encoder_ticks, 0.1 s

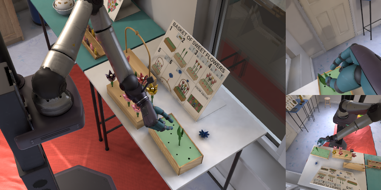R joints -43 71 -40 121 95 -25 71, 463 -166 1021, 72 -40 -57, -49 -87 -1, 8, tips 15 30 124, 15 63 125, 7 44 74, -10 41 66, -21 39 59. Torso joints 876. Base. Camera 10 -904 2284, 26 57 -78, 91 -41 0
1559,2857,1594,3428,3127,1768,2858,8,15,30,124,15,63,125,7,44,74,-10,41,66,-21,39,59,876,0,0,2048

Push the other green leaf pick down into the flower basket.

1525,2824,1612,3454,3135,1758,2830,8,15,30,124,15,63,125,7,44,74,-10,41,66,-21,39,59,876,0,0,2048
